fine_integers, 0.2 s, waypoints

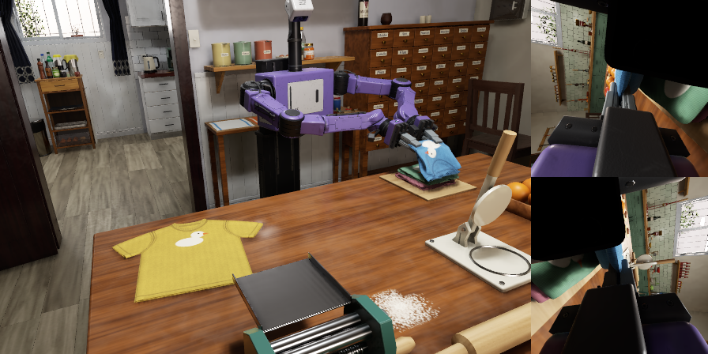R 670 72 142, 95 -2 -30, 30 -4 95, 9. L 685 167 140, 91 -28 -30, -30 5 -95, 10. Base. Camera 1482 -1022 531, -81 47 -35, 52 85 -5
67034,7238,14155,14710,13884,10630,934,68541,16713,13953,-12862,16597,-12562,959,0,0,0

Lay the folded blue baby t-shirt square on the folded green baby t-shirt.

65779,7477,12766,14951,14049,10523,649,67283,16952,12554,-12995,16739,-12429,696,21,0,2
